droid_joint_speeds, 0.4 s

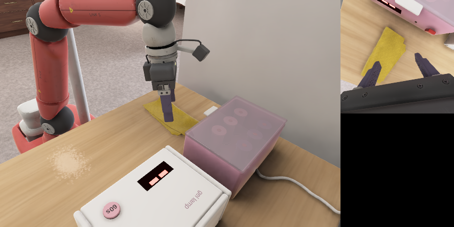R joints -30 7 -16 74 2 88 -25, 502 130 824, 19 6 -98, 63 -77 8, 81. Torso joints 141. Camera 788 -204 1147, -51 60 -62, 73 68 7

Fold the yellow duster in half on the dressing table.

[0.04, -0.04, 0.06, 0.10, 0.00, 0.14, -0.62, 0.26, 0.000]
